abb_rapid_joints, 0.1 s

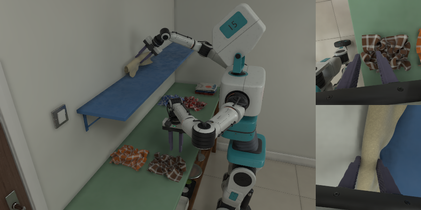R joints 113 23 -84 57 72 -74 -55, 740 -191 513, 74 0 -67, -67 0 -74, 38. L joints 103 77 -102 133 92 -88 -34, 322 303 198, 0 0 -100, 100 0 0, 38. Torso joints 404. Base. Camera -15 1346 999, 34 -83 -44, -93 -36 -4
T_ROB_R: MoveAbsJ [112.7,22.8,-83.7,57.0,72.4,-74.4,-54.9], vmax, fine, tool0;
T_ROB_R: g_MoveTo 38.3;
T_ROB_L: MoveAbsJ [103.2,77.1,-102.3,133.3,92.5,-88.5,-34.0], vmax, fine, tool0;
T_ROB_L: g_MoveTo 38.0;
Set_torso [403.6];
Set_base [0.0,0.0,0.0];

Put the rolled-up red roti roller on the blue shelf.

T_ROB_R: MoveAbsJ [111.8,22.9,-83.5,57.2,73.1,-75.6,-55.0], vmax, fine, tool0;
T_ROB_R: g_MoveTo 0.5;
T_ROB_L: MoveAbsJ [103.2,77.2,-102.3,133.3,92.5,-88.5,-34.0], vmax, fine, tool0;
Set_base [0.0,-0.1,0.0];
